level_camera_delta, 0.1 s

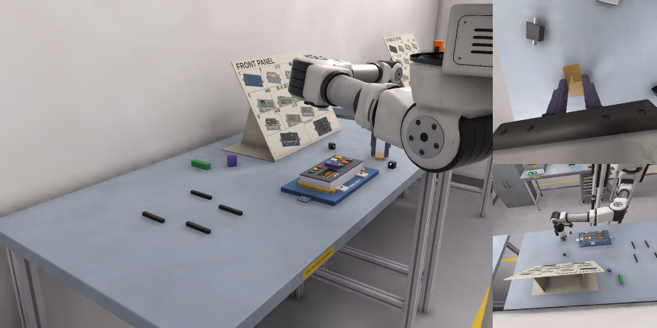R 380 399 1220, 1 100 -1, -97 1 25, 25. Base. Camera 416, 0 34 94, 100 0 0

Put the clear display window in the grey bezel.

R497473497500500500475 B500500500
